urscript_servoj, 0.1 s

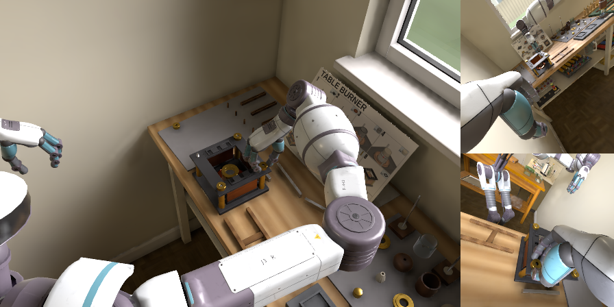R joints 115 61 -93 79 127 -90 -96, 700 -421 134, 0 -1 -100, -37 93 -1, 17, tips 20 40 152, 34 79 154, 9 76 153. L joints 121 75 -83 137 98 -60 4, 501 178 255, 1 0 -100, -50 86 -1, 58, tips 21 -19 153, 30 -97 154, 6 -97 155. Torso joints 451. Base. Camera -123 -447 1100, 66 10 -75, 15 -99 0
servoj([2.0081, 1.0715, -1.6207, 1.3724, 2.2095, -1.5626, -1.6728]) # right
rq_move(219) # right
set_thumb([0.020, 0.040, 0.152]) # right
set_index([0.034, 0.079, 0.154]) # right
set_middle([0.009, 0.076, 0.153]) # right
servoj([2.1201, 1.3016, -1.4428, 2.3900, 1.7026, -1.0476, 0.0661]) # left
rq_move(131) # left
set_thumb([0.021, -0.019, 0.153]) # left
set_index([0.030, -0.097, 0.154]) # left
set_middle([0.006, -0.097, 0.155]) # left
set_torso([0.451])
set_base([0.000, 0.000, 0.0000])

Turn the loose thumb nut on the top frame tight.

servoj([2.0044, 1.2025, -1.6215, 1.5279, 2.1715, -1.2441, -1.2445]) # right
rq_move(252) # right
set_thumb([0.024, 0.057, 0.146]) # right
set_index([0.032, 0.069, 0.151]) # right
set_middle([0.008, 0.069, 0.150]) # right
servoj([2.1169, 1.3018, -1.4456, 2.3901, 1.6995, -1.0459, 0.0655]) # left
set_thumb([0.022, -0.019, 0.153]) # left
set_index([0.030, -0.098, 0.155]) # left
set_middle([0.006, -0.097, 0.154]) # left
set_torso([0.452])
set_base([0.000, 0.000, 0.0001])
